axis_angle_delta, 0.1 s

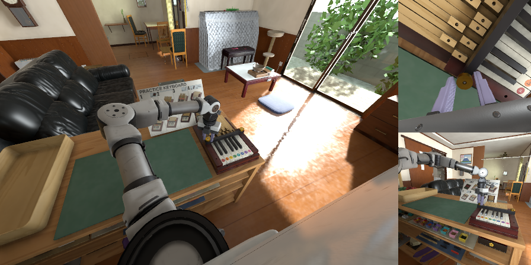R 685 -257 103, 0 1 -100, -69 -72 0, 34. Base. Camera 245 -30 662, 65 -25 -72, -37 -93 0

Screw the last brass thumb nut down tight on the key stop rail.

position: -0.1 0.0 0.0; rotation: 0.01 -0.01 1.00 28.7
base: 0.0 0.0 0.0
